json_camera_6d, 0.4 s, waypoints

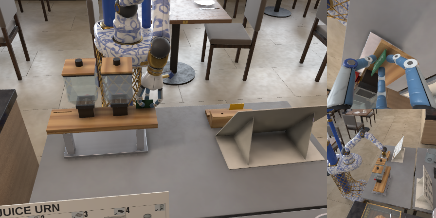R -66 -27 1180, -22 76 61, 11 64 -76, 28, tips 0 -22 147, 19 11 146, -18 11 146. Base. Camera 891, 3 -79 -62
{"arm": {"position": [-0.066, -0.027, 1.180], "rotation": [0.970, 0.093, 0.226, 0.115, 0.643, -0.757], "gripper": 0.028, "thumb": [0.000, -0.022, 0.147], "index": [0.019, 0.011, 0.146], "middle": [-0.018, 0.011, 0.146]}, "base": [0.000, 0.000, 0.000]}

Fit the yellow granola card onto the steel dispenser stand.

{"arm": {"position": [-0.062, -0.055, 1.159], "rotation": [0.969, 0.088, 0.233, 0.123, 0.643, -0.756], "gripper": 0.038, "thumb": [0.000, -0.027, 0.147], "index": [0.024, 0.014, 0.146], "middle": [-0.023, 0.013, 0.146]}, "base": [0.000, 0.000, 0.000]}
